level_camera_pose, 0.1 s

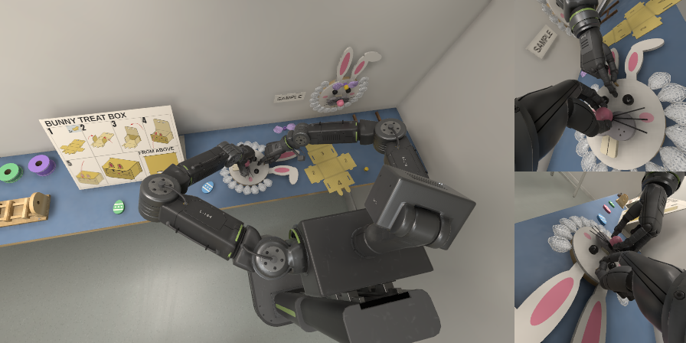R 123 996 494, -4 100 -1, -99 -4 -14, 0, tips 28 66 79, 24 93 102, 5 34 54, -9 31 49, -19 31 46. L 20 959 465, -2 100 -3, -67 -3 -74, 19, tips 13 -23 104, 20 -54 105, 5 -56 105, -8 -34 50, -18 -33 45. Base. Camera 1019, 6 91 41, 100 -7 0
R531749374496600499401496486000t500500500i500500500m500500500r500500500l500500500 L505740366498600497433497426019t500500500i500500500m500500500r500500500l500500500 B500500500

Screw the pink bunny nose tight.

R531751374500600500401500485000i499488503m500500501 L505740367499600499407499464005t502483494i498511496m500511496r500500499l500500499
